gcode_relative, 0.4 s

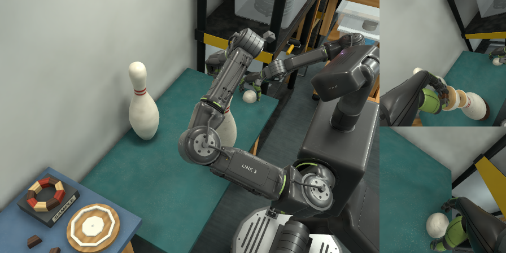R 408 -418 28, -1 0 -100, 96 -29 -1, 80, tips 15 -1 124, 24 94 125, 7 94 125, -10 40 66, -22 39 59. L 395 -25 411, 0 0 -100, -90 44 0, 7, tips 16 -35 124, 24 -56 126, 7 -58 125, -10 -43 56, -22 -42 51. Base. Camera 78 777 1128, 32 -59 -74, -88 -47 -1

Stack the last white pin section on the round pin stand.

T1 G91 G1 X0.2 Y0.1 Z-1.4
T2 G91 G1 X-4.9 Y-12.7 Z-7.0 A0.0 B0.0 C0.0 S0.0
